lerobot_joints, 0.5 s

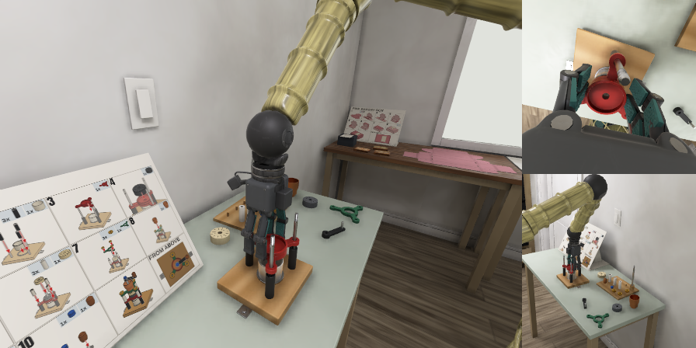R joints 114 26 31 99 -67 -42 84, 755 -191 106, 0 1 -100, -55 -84 -1, 65. Torso joints 750. Base. Camera 769 244 423, 0 -94 -35, -100 -1 3
{"j1.pos": 113.9, "j2.pos": 26.0, "j3.pos": 31.3, "j4.pos": 98.6, "j5.pos": -67.2, "j6.pos": -42.3, "j7.pos": 83.9, "grip.pos": 58, "t1.pos": 750.4, "forward.pos": 0.0, "left.pos": 0.0, "turn_left.pos": 0.0}

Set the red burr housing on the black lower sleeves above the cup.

{"j1.pos": 113.2, "j2.pos": 25.5, "j3.pos": 30.9, "j4.pos": 98.2, "j5.pos": -67.5, "j6.pos": -41.3, "j7.pos": 84.1, "grip.pos": 53, "t1.pos": 750.7, "forward.pos": 0.0, "left.pos": 0.0, "turn_left.pos": 0.0}
